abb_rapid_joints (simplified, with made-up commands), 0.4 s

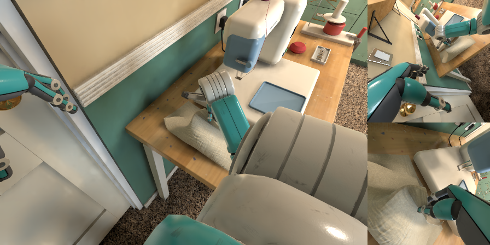R joints -2 19 40 111 2 -99 44, 213 -390 837, -3 21 -98, 17 -96 -21, 0, tips 10 23 84, 15 34 83, 1 31 84, -9 29 80, -18 30 72. L joints 93 12 -53 115 87 -91 26, 246 -67 1110, 0 0 -100, -26 97 0, 63, tips 10 8 81, 14 -69 82, 3 -70 83, -8 -70 80, -19 -69 68. Torso joints 372. Head -55 52. Camera 80 -63 1255, 35 -50 -79, -82 -57 0
T_ROB_R: MoveAbsJ [-2.4,19.1,40.4,110.7,2.4,-98.8,43.5], v10, fine, tool0;
T_ROB_R: g_MoveTo 0.0;
T_ROB_R: Set_thumb [9.9,23.2,83.7];
T_ROB_R: Set_index [14.7,33.6,83.0];
T_ROB_R: Set_middle [1.4,30.8,84.0];
T_ROB_R: Set_ring [-8.5,28.7,80.4];
T_ROB_R: Set_little [-17.7,30.0,72.2];
T_ROB_L: MoveAbsJ [92.7,12.4,-53.2,114.6,87.1,-90.7,25.7], v10, fine, tool0;
T_ROB_L: g_MoveTo 63.4;
T_ROB_L: Set_thumb [9.9,7.6,81.3];
T_ROB_L: Set_index [13.9,-69.4,82.1];
T_ROB_L: Set_middle [2.6,-69.7,82.7];
T_ROB_L: Set_ring [-8.3,-70.2,80.2];
T_ROB_L: Set_little [-18.6,-68.7,67.6];
Set_torso [372.1];
Set_head [-55.0,52.0];

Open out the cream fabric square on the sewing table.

T_ROB_R: MoveAbsJ [7.0,17.6,30.3,109.0,-3.0,-106.0,49.1], v150, fine, tool0;
T_ROB_R: g_MoveTo 0.4;
T_ROB_R: Set_thumb [10.5,36.5,79.8];
T_ROB_R: Set_index [13.8,28.3,81.1];
T_ROB_R: Set_middle [2.7,26.5,81.7];
T_ROB_R: Set_ring [-8.8,28.8,80.4];
T_ROB_R: Set_little [-17.7,30.2,72.2];
T_ROB_L: MoveAbsJ [92.7,12.4,-53.1,114.9,87.1,-90.8,25.9], v10, fine, tool0;
Set_head [-55.1,51.9];
